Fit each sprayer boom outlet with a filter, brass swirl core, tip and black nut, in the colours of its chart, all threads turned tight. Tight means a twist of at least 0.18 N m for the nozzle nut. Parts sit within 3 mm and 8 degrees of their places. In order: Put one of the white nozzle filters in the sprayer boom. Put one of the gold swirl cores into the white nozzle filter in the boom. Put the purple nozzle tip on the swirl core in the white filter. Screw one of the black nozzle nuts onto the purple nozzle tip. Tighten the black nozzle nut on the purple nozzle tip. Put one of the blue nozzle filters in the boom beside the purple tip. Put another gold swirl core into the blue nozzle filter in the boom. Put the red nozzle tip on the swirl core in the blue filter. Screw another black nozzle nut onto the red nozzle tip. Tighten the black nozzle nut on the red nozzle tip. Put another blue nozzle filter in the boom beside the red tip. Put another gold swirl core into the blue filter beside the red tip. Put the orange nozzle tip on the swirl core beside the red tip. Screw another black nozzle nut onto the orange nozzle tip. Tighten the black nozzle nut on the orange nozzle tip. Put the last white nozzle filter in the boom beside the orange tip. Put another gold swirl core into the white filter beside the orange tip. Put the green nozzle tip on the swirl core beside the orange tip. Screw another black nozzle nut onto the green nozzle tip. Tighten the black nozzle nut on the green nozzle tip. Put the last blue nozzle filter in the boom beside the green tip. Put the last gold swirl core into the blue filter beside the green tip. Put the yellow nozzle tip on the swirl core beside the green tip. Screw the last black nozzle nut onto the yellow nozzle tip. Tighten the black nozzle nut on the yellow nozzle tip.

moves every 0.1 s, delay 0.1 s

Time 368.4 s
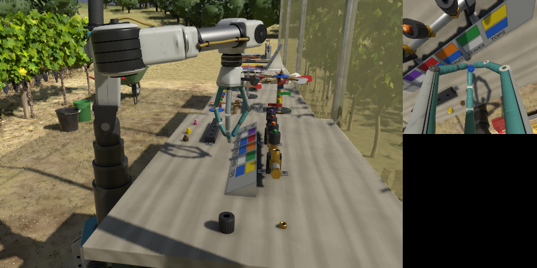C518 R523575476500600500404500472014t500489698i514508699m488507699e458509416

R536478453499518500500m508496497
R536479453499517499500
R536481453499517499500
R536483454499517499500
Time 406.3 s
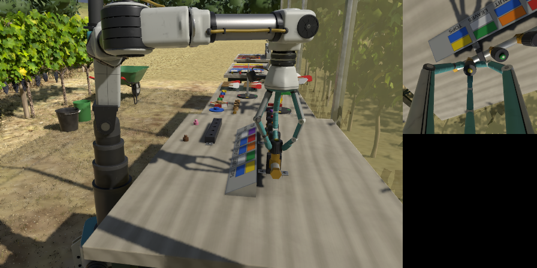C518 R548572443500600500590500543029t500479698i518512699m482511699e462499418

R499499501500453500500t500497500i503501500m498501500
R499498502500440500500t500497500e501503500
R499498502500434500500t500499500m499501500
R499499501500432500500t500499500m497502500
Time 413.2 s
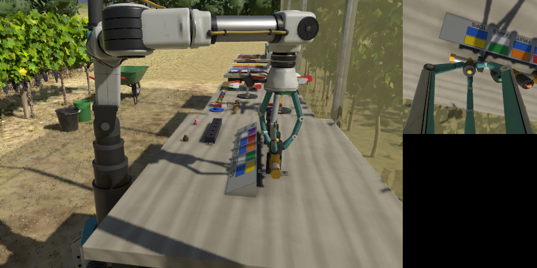C518 R548572444499600500551500586025t500480698i515509699m484510699e463500418

R499498500500559500500
R499498500500538500500
hold
hold
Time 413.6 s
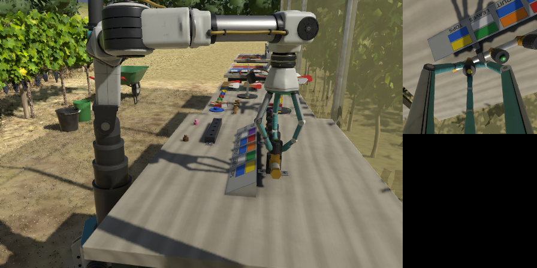C518 R549572444500600500591500542025t500480698i515509699m484509699e463500418

hold
hold
Rt500518495i478487491m521482490
R498498500500498500500t500506499i492495498m507494498
R498498500500494500500t500499500i501500500m499500500
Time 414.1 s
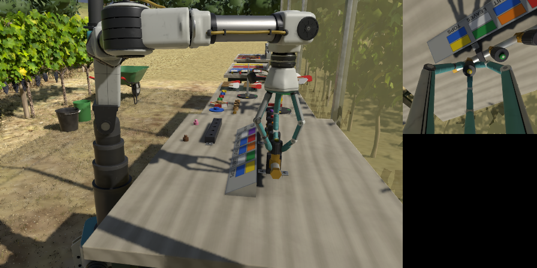C518 R549572444500600500592500539025t500480698i515509699m484509699e463500418

R498498500500487500500i501501500m499501500
R498498500500470500500t500498499i501501499m499501499
R498498500500453500500t500498500i501500500m498501500
R498497501500440500500t500496500i503500500m497501500
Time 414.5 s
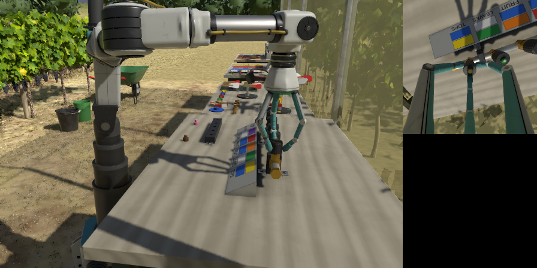C518 R549572443500600500582500557031t500477698i518512699m482511699e462500418

R498498501500434500500t500498500e501503500
R499498501500432500500t500501500
R499499501500432500500t500501500i502501500m497502500
R499498501500432500500t500499501i502501500
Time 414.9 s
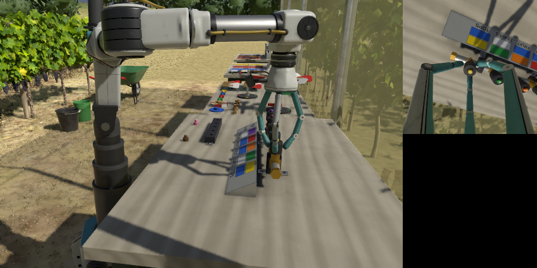C518 R549572443500600500523500597035t500476698i520512699m479512699e463500418

R498498501500432500500i502501500
R498498501500431499500t500498501
R499499501500431499500i501501500
R499499501500431500500t500499500e502504500
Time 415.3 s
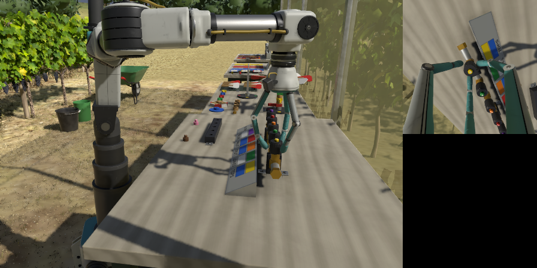C518 R549572443500600500449500586040t500474699i522513699m477513699e463500418

R499498501500432500500
R498498501500432500500
R498498501500432500500
R498498501500431500500
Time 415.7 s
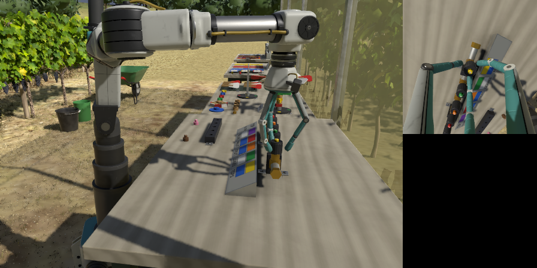C518 R549572443500600500404500527041t500473699i523514699m477513699e463501418

R499499501500431500500
R499499501500431500500
R498499501500432500500
R498498501500432500500
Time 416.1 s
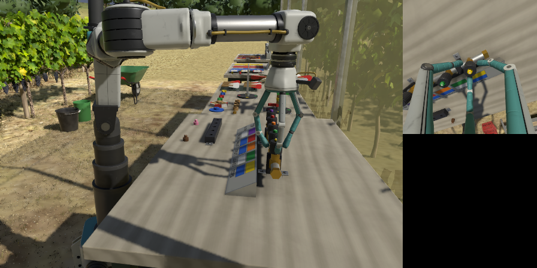C518 R549572443500600500412499452041t500473699i523514699m477513699e463500418

R498498501500432500500e500505499
R499498501500431500500
R499499500501431500500
R499498500500431500500
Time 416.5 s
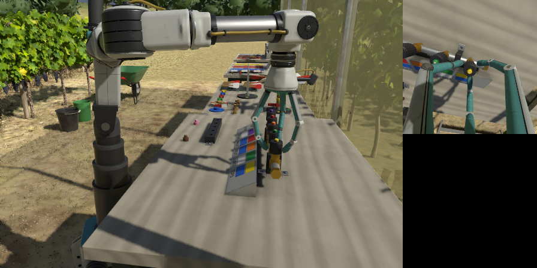C518 R549572443500600499471499404041t500473699i523514699m477513699e463501418

R498498501500432500500
R498498501500432500500
R498499501500432500500
R499498501500431500500
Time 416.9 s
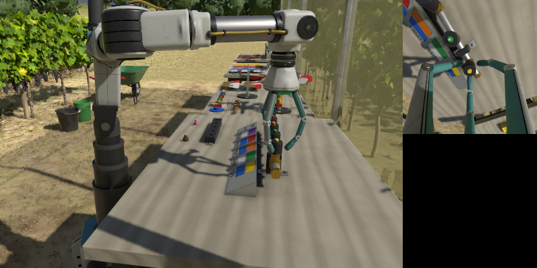C518 R549572443500600499537500407041t500473699i523514699m477513699e463501418

R499498501500431500500
R499498501500431500500e501502500
R498499501500435500500
R498499501500453500500
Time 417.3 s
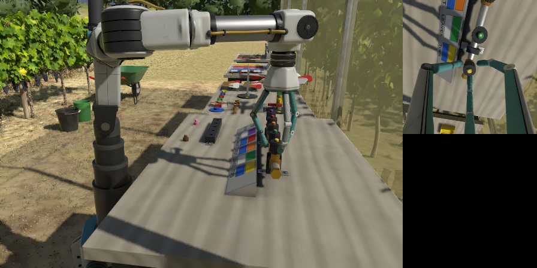C518 R549572443500600500595500468041t500473699i523514699m477513699e462501418

hold
R499498501500489500500
hold
hold
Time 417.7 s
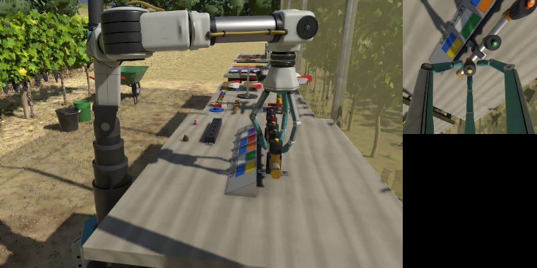C518 R549572443500600500600500499041t500473699i523514699m477513699e462501418

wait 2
R498498501500501500500t500505500i496497500m504498500
R498498501500502500500
R498498501500504500500t500505500i496497500m504498500
R498499501500506500500t500505500i496498500m504497500
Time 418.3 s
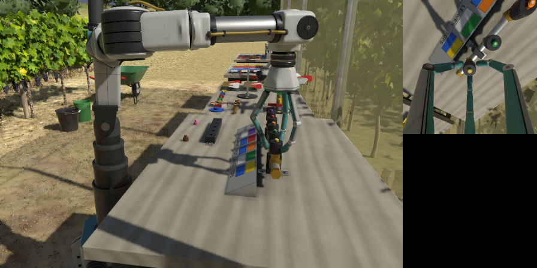C518 R549572443500600500600500499036t500476699i521512699m478513699e462501418

R499499501500514500500t500505500i496498500m504497500
R499499501500525500500t500499500i499500500m504498500
R499499501500542500500t500505498i493496498m506496498
R499499501500556500500t500515495i482490493m517489493
